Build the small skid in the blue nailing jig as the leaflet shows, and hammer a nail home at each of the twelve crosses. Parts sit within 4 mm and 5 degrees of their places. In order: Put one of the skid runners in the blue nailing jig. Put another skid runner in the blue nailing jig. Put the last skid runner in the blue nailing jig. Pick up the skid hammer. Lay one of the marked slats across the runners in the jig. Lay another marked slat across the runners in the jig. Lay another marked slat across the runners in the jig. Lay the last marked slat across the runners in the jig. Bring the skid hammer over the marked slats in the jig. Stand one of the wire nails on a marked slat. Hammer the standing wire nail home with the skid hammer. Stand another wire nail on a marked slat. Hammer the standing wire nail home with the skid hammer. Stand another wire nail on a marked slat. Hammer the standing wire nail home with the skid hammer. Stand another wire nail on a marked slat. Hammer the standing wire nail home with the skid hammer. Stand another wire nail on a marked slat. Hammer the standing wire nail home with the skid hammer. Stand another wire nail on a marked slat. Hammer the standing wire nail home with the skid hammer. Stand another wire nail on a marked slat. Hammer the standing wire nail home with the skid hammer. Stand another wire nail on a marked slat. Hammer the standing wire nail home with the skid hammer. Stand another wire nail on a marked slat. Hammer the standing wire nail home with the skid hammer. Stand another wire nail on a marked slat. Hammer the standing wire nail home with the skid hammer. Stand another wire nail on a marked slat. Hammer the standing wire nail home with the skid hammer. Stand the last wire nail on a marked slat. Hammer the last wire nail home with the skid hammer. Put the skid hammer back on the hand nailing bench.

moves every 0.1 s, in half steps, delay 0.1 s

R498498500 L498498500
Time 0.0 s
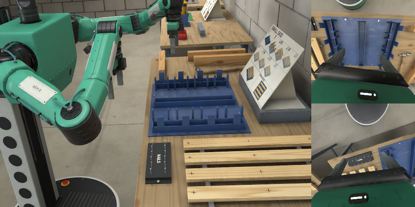C527 R458623523500600500518500598110e443607440 L516619618499600501517500598110e472602689

R498494500 L498492500
R498480500e500484500 L498478498e502482496
R496462500e498464500 L496462498e502464496
R496452500e498454500 L496450500e502454498
R496450500e500454500 L496450500e502454498
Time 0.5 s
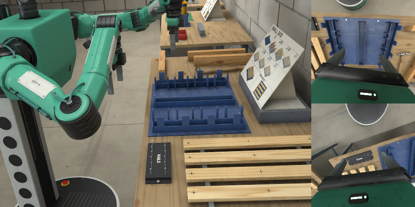C527 R458617523500600500518500598110e443603440 L516613618499600500517500598110e472598689

R498454498e500458500 L498454500e502456496
R498466498e498466498 L498466498e500464496
R498484500 L498482498
hold
hold
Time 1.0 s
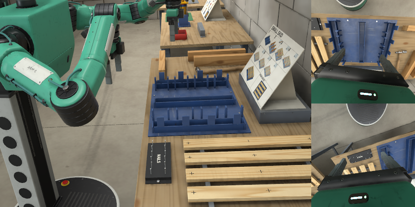C527 R458609523500600500518500598110e443593440 L516605617499600500517500598110e472588689

hold
hold
E499500
E486498
E465494
E449492
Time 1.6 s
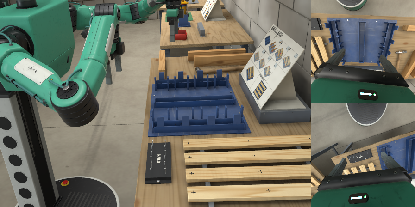C527 R458609523500600500518500598110e443593440 L516605617499600500517500598110e472588689

E451492
hold
hold
R498498498
hold
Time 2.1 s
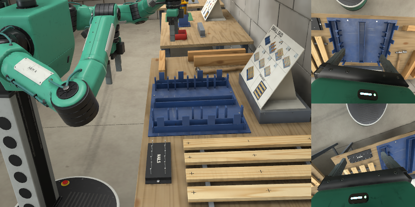C527 R458609523500600500518500598110e443593440 L516605617499600500517500598110e472588689

hold
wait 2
B501502499
B503509497
B507520494
B511531490
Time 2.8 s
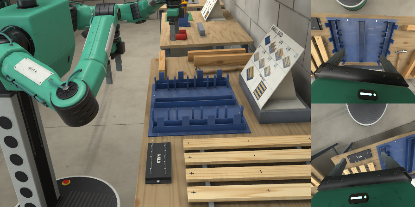C527 R459609524501600500519499598110e443593441 L517604618500600501518499598110e473588690

B514541486
B517549484
B520555482
B522559480
B522561480
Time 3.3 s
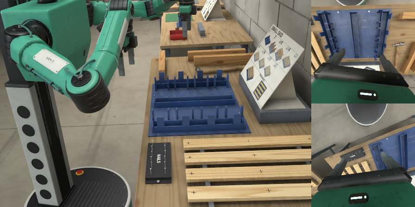C527 R470609542500600500525500597110e448593458 L534604633499600501524500597110e491588705

B522562480
L496498501 B522560480
B520555482
B518549484
B515542486
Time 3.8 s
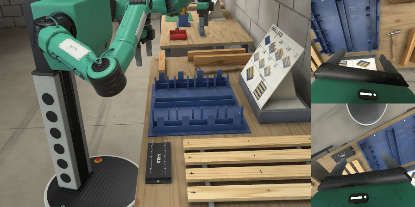C527 R485609564500600500531500595110e457593481 L556605650499600500531500595110e519588725

B512533489
B508522493
B504511496
hold
hold
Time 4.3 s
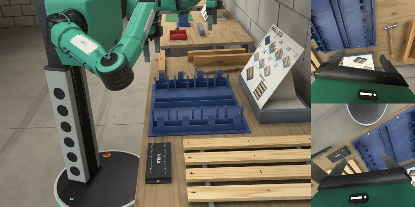C527 R492609572500600500534500594110e462593492 L565605656499600500534500594110e533588733

hold
hold
R503506478e473484478 L501500502
R503512450e440460451
R504518422e415444441
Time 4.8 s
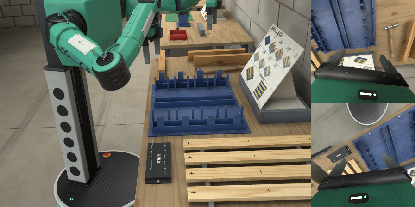C527 R492610568500600500534500594110e460592490 L565605655499600500534500594110e532588733

R505522409e402442442
R508524404e404464452
R510524403e415492465
R510526403e425508474
R510526403e434512481 L498498501
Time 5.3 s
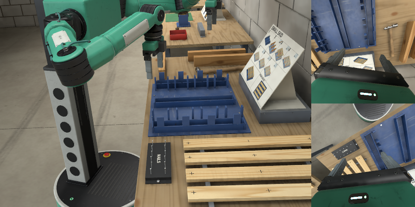C527 R495617543500600500534500594110e436581476 L564605655499600501534500594110e532588733

R510524403e440508486
R508526404e442506487
R508526404
R510524405
R510524405
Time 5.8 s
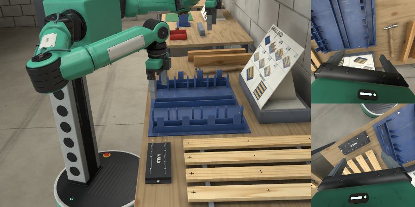C527 R498624516500600501534499594110e418583471 L564605655499600501534500594110e532588733

R508526406
R508524406
R508522410
R508518427
R505514449
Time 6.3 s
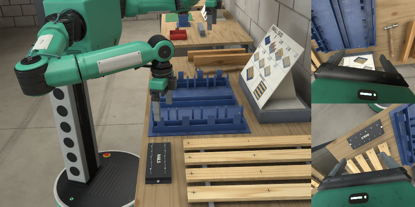C527 R501631491500600501534499594110e410585471 L564604655499600501534500594110e532588733

R502506476
R500500494
hold
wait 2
R499496503
R498494505
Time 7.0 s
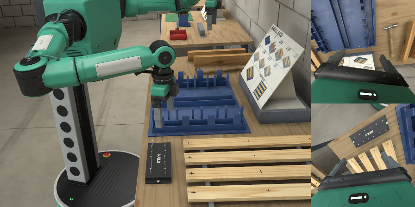C527 R501633486501600500534499594110e409585470 L564604655499600501534500594110e532588733

hold
hold
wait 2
L498500507500502500500
L500504517500504500500
L501508527502506499500
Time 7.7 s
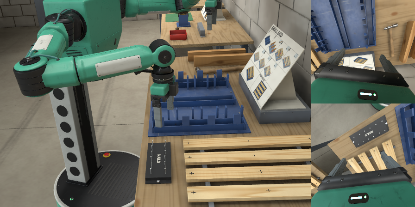C527 R501632486501600500534499594110e409585470 L564605655499600501534500594110e532588733

L503512537501510497500e485492529
L504516545501512497500e478490540
L501520557502514499500e472494546
L500524566502518499500e466494553
Re506496500 L499526575502520499500e459492557
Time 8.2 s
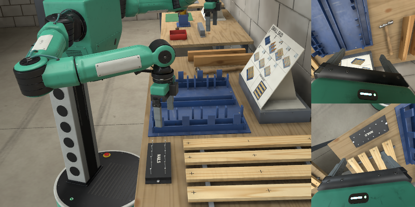C527 R501632486501600500534499594110e409585470 L565609665501600502543498590110e527587743

L496528582504522499500e453490559
L489530589504524499500e442486568
L484534597503526501500e435484568
L479534601503528501500e428488566
L472534606504528501500e420486567
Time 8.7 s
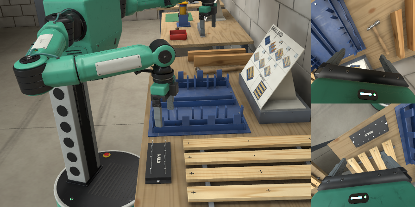C527 R501632486501600500534499594110e409584470 L564617688501600504562496579110e512583761

L464534607505530502500e416480562
L458536607503530503500e408482559
L451534605501530504500
L441534602501530504500
L433532598501530504500
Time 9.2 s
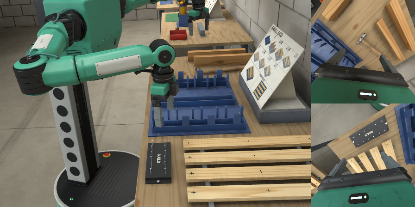C527 R501632486501600500534499594110e409584470 L554627717501600506581496558110e486578778

L429530593499532504500e393480534
L425528587499530503500e392486526
L424526578499528503500e392484520
L423524568497528503500e400478511
L420522561497526503500e402484506
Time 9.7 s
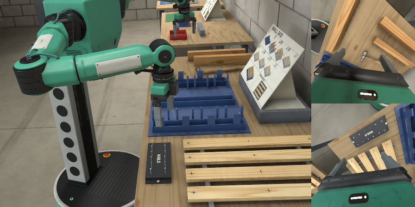C527 R501632486501600500534499594110e409584470 L535636741499600506594499533110e456572787

Re502500499 L423518553496524501500e404484500
L427516545496522501500e415482494
L431516538498520501500
L439510531497518499500
L445510524497516499500
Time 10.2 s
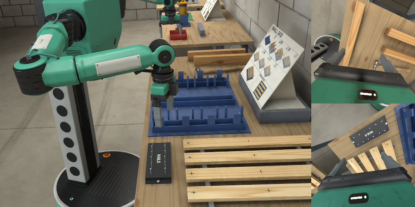C527 R501632486501600500534499594110e409584470 L515641755499600502599501511110e430567787

L451508518497514499500
L460508514498512501500
L470504511498508501500
L477502506499504498500
L484502504499502498500
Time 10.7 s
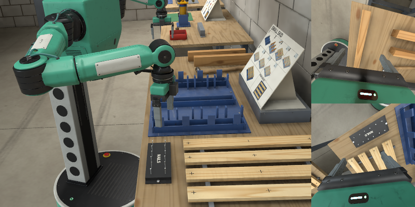C527 R501632486501600500534499594110e409584470 L503644760500600500600500499110e417564783

L494500502500502500500
hold
hold
hold
hold
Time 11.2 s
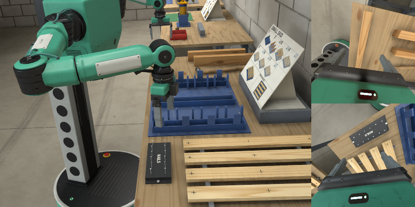C527 R501632486501600500534500594110e409584470 L502644760500600500600500497110e415564783

hold
L496498499
hold
hold
L498498501
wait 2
L497520492500500500460e508510504
L496544482500500500460e517514507
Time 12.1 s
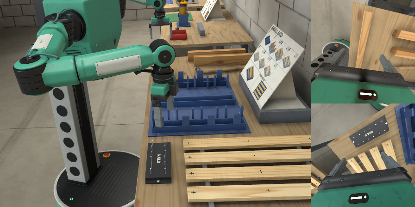C527 R501632486501600500534499594110e409584470 L501644760500600500600500497107e415563783

L496566472500500500466e531512510
L497580467e543514512
L496586465
L497582467
L497576474e551516511
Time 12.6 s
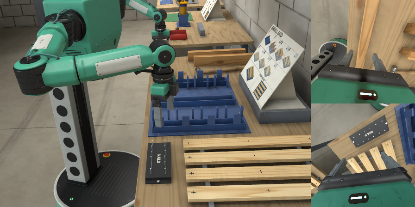C527 R501632486501600500534500594110e409585470 L501664752500600500600500497062e424567785

L496570478e546522509
L496558484
L498544488
L498522494
hold
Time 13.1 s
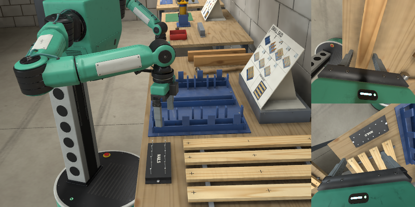C527 R501632486501600500534500594110e409585470 L500681747500600500600500497062e436571787

L498498501
hold
L498498501498500501460
L498500501498500501460
L498500501500500500460
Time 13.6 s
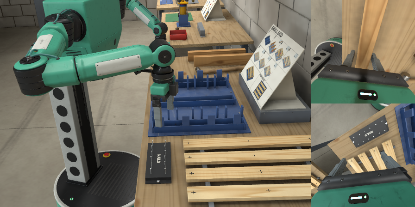C527 R501632486501600500534500594110e409585470 L500681747499600500600501497041e437571787

L497500499500500500490
L497500499499500498490
L497500499499500498490
L498494501
L498470501
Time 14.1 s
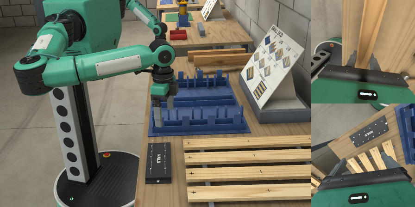C527 R501632486501600500534500594110e409585470 L500681747500600500600500497038e437571787

L500440500500500500500e464490496
L499410498e447490494
L504394492e452492492
L527410473500494500500
L553438453500486500500
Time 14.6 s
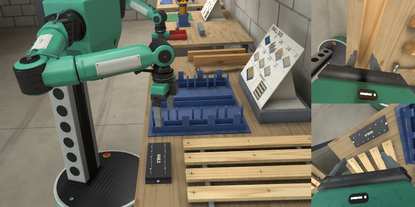C527 R501632486501600500534500594110e409585470 L501661746500600500600500498038e427569786

L574470435500482500500
L577490425500482500500e618528508
L562496412500480500500e625528498
L542494400500476500500e620524491
R495498498500500500500 L531496391497476499500
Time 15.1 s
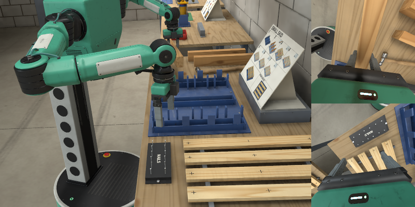C527 R502632487501600500534500594110e409584470 L519656726499600500599501517038e451574788

L527496391497476499500
L523496392500474500500
L520496391500474500500
R498500501 L518496389497476499500
L513496389497476499500e617514435
